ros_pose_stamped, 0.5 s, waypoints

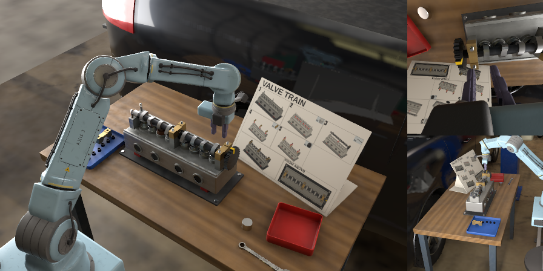R 599 -161 234, 0 0 -100, -10 99 0, 25. Base. Camera -224 -666 1030, 63 44 -64, 57 -82 0
pose: {position: {x: 0.5989, y: -0.1611, z: 0.2339}, orientation: {x: 0.051, y: -0.999, z: 0.001, w: 0.001}}
gripper: {position: 0.0252}
base: {forward: 0.0000, left: 0.0000, turn_left: 0.000}

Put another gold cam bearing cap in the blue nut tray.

pose: {position: {x: 0.5998, y: -0.1776, z: 0.2082}, orientation: {x: 0.000, y: -1.000, z: 0.002, w: 0.001}}
